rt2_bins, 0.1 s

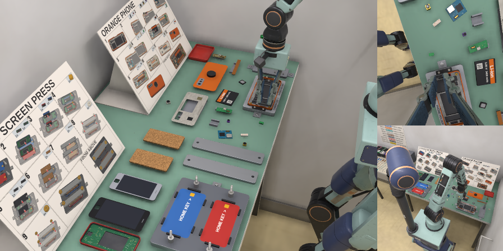R 376 -92 59, 0 1 -100, 100 -1 0, 17. Base. Camera 233 1107 933, 24 -73 -64, -95 -33 2

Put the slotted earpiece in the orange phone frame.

0 128 126 124 128 128 128 232 128 128 128
